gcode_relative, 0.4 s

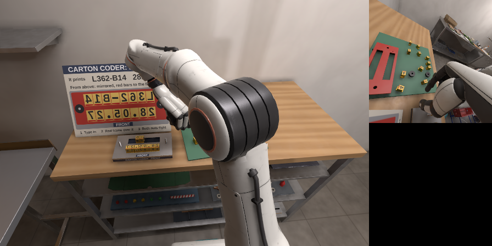R 543 137 95, 2 6 -100, -45 -89 -6, 17, tips 29 33 177, 30 80 178, 9 62 105, -14 57 94, -31 56 87. Base. Camera 24 152 593, 73 -5 -68, -7 -100 0

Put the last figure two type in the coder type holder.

G91 G1 X-0.6 Y-21.1 Z-2.3 A-0.7 B-0.5 C-16.5 S16.8
